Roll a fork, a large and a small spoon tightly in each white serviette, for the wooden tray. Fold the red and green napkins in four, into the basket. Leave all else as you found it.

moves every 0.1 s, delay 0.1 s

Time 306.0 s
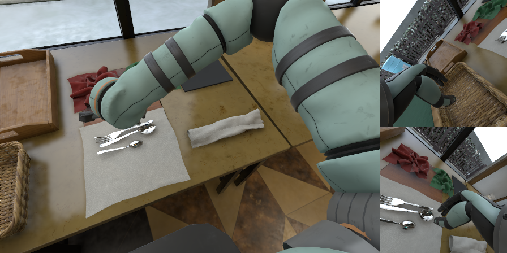C556 R478606328500600500505500600013t513526605i518552606m504552606e540529325 L395591272500600500540500408034t513484604i518437605m503438605e389514186 E477546

hold
hold
hold
hold
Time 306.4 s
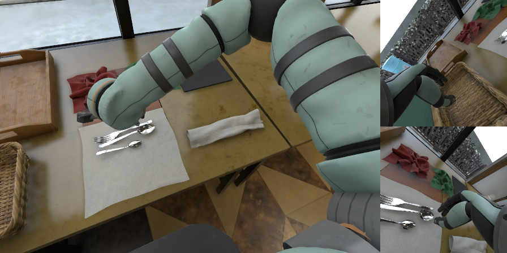C555 R477606328500600500505500600013t513526605i518552606m504552606e540529325 L394592272500600500540500409034t513484604i518437605m503438605e389514186 E477546

hold
hold
E505501
E526507
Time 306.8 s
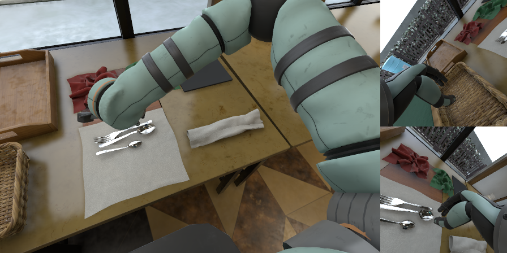C556 R477606328500600500505500600013t513526605i518552606m504552606e540529325 L394591272500600500540500408034t513484604i518437605m503438605e389513186 E477546

E554514
E577520
E581520
E562515
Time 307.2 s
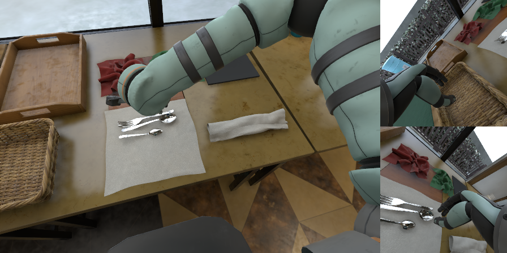C560 R500605333500600500527500596013t513526605i518552606m504552606e560528316 L407590298500600500519500402034t513484604i518437605m503438605e382513215 E490549

hold
hold
hold
hold
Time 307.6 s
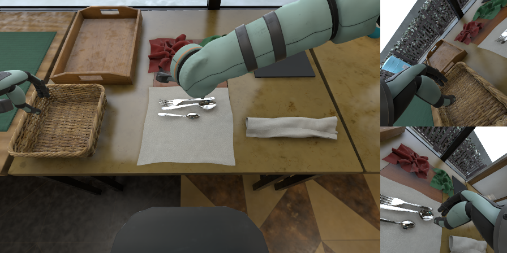C562 R517605334500600500542500591013t513526605i518552606m504552606e573527307 L419590314500600500502500400034t513484604i518437605m503438605e381512236 E500551

hold
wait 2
R499499499500499500500
R492500497499495501500e500510502
R482500495498490502500e501520503
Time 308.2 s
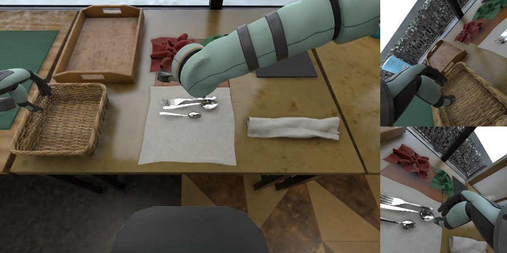C562 R515605333500600499540501592013t513526605i518552606m504552606e573529307 L419590314500600500502500400034t513484604i518437605m503438605e381512236 E500552

R472500495498484503500e501531504
R464498495498479505500e502542503
R462494498500477507500e504553501
R468489505502478507500e506560496
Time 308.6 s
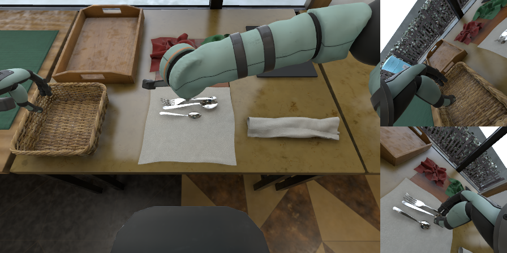C562 R500604331494600496512505599013t513526605i518552606m504552606e574545308 L419590314500600500502500400034t513484604i518437605m503438605e381512236 E500552

R481487513504481507500e507566490
R498487523506486506500e509568483
R519492531507492503500e509567476
R539501535506498500500e509563471
